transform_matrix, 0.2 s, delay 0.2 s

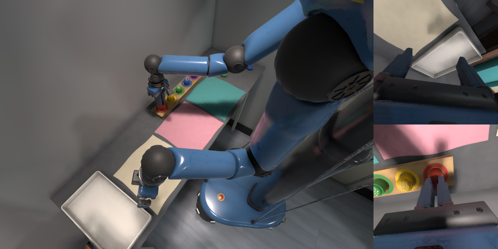R 561 80 73, 0 0 -100, 0 100 0, 13. L 311 444 158, 27 19 -95, -56 83 0, 94. Base. Camera 107 490 748, 33 -46 -83, -82 -58 -1
right matrix: -1.000 -0.001 0.001 0.561 -0.001 1.000 0.000 0.080 -0.001 0.000 -1.000 0.073; gripper: 0.013
left matrix: -0.782 -0.564 0.267 0.311 -0.532 0.826 0.186 0.444 -0.325 0.003 -0.946 0.158; gripper: 0.094
base: 0.000 0.000 0.000

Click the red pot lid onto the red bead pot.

right matrix: -1.000 -0.001 0.001 0.562 -0.001 1.000 0.000 0.080 -0.001 0.000 -1.000 0.076; gripper: 0.048
left matrix: -0.782 -0.564 0.267 0.311 -0.532 0.826 0.186 0.444 -0.325 0.004 -0.946 0.158
